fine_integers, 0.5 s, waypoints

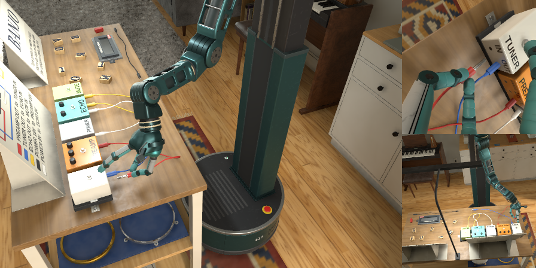R 531 228 884, 47 -5 -88, 36 -90 25, 60, tips 0 -9 149, 80 46 149, -11 6 151. Base. Camera 675 926 1668, -35 -65 -68, -89 46 1
53065,22752,88445,28320,6258,6973,5996,0,-944,14865,8042,4643,14884,-1087,627,15054,0,0,0

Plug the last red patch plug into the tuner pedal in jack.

53375,22874,87763,28378,6263,7070,7268,0,1354,13354,8058,4682,14868,2307,-1469,11847,1,0,2
